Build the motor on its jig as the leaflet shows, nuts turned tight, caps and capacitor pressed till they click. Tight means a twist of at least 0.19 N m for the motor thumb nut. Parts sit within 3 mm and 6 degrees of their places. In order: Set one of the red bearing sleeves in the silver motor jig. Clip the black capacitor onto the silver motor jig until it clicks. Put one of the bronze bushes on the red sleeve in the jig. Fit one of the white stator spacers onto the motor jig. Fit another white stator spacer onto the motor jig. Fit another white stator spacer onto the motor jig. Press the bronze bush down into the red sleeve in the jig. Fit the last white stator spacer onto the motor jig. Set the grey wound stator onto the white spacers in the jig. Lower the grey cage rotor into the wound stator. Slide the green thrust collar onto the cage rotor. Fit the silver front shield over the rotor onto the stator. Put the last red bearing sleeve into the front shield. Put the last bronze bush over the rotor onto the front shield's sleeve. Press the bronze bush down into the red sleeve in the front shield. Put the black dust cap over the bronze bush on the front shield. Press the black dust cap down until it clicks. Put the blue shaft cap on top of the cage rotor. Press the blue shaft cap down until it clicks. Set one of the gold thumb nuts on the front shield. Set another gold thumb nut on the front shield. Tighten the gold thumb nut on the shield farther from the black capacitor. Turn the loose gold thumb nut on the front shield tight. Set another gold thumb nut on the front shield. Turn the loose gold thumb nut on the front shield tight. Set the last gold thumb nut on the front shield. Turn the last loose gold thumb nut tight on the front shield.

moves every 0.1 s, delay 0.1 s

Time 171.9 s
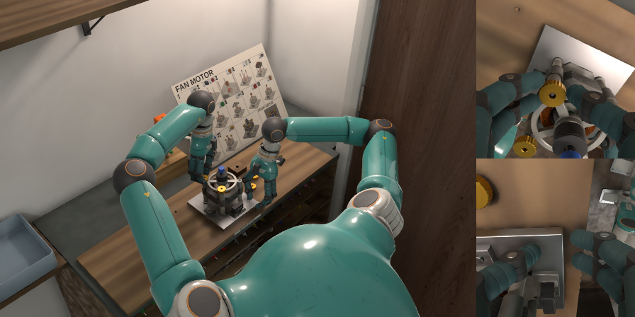C540 R508751505478596482571503429026t500478645i512521646m488522647e595704518 L470728506497600495539506592021t500519645i512482646m488479647e439675443

L500488500500498500500t500501500i500499500e502490497
L503488498500487500500t500502500i500498500m500499500
L506492494501474501500t500503501i500498500
L509496491502462501500t500503501i500498500
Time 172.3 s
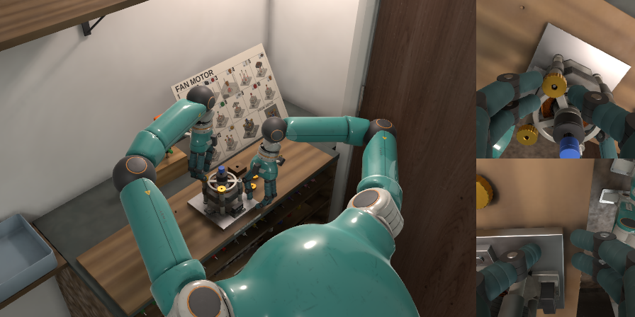C540 R508751505478596482571503429026t500478645i512521646m488522647e595704518 L472724505498600495527505596023t500520644i512480646m488479646e440671441

L510496490502454501500
L511498489502451501500
L512499489502450501500t500501500
L512499488501450501500i500499500e500484492
